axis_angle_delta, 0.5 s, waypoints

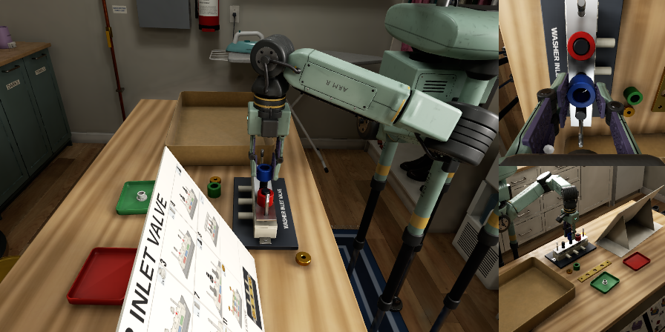R 575 231 1004, 0 0 -100, 100 0 0, 33. Base. Camera 638 844 1383, -4 -85 -52, -100 2 4

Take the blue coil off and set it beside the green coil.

position: 5.6 0.0 0.1; rotation: -0.35 0.02 0.94 0.3; gripper: 2.8
base: 0.0 0.0 0.0
